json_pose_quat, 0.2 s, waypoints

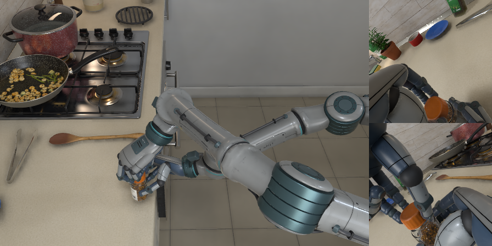R 687 313 52, 26 89 -39, 96 -28 0, 34, tips 14 18 122, 21 65 123, 3 67 123, -12 69 120, -28 62 108. L 681 317 102, 1 0 -100, -46 -89 0, 30, tips 18 -19 122, 24 -65 123, 5 -64 122, -8 -28 64, -17 -31 56. Camera 255 702 810, 42 -59 -69, -81 -59 1
{"right": {"position": [0.687, 0.313, 0.052], "rotation": [0.333, -0.666, -0.500, -0.443], "gripper": 0.034, "thumb": [0.014, 0.018, 0.122], "index": [0.021, 0.065, 0.123], "middle": [0.003, 0.067, 0.123], "ring": [-0.012, 0.069, 0.120], "little": [-0.028, 0.062, 0.108]}, "left": {"position": [0.681, 0.317, 0.102], "rotation": [0.000, 0.972, -0.235, 0.008], "gripper": 0.030, "thumb": [0.018, -0.019, 0.122], "index": [0.024, -0.065, 0.123], "middle": [0.005, -0.064, 0.122], "ring": [-0.008, -0.028, 0.064], "little": [-0.017, -0.031, 0.056]}}

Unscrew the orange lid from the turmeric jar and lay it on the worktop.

{"right": {"rotation": [0.333, -0.667, -0.499, -0.443], "gripper": 0.019, "thumb": [0.017, 0.051, 0.111], "index": [0.020, 0.050, 0.118], "middle": [0.004, 0.055, 0.118], "ring": [-0.012, 0.064, 0.119]}, "left": {"position": [0.680, 0.318, 0.101], "rotation": [-0.004, 0.999, -0.036, 0.004], "gripper": 0.015, "thumb": [0.021, -0.051, 0.111], "index": [0.021, -0.047, 0.118], "middle": [0.005, -0.050, 0.116], "ring": [-0.008, -0.029, 0.063], "little": [-0.016, -0.031, 0.058]}}
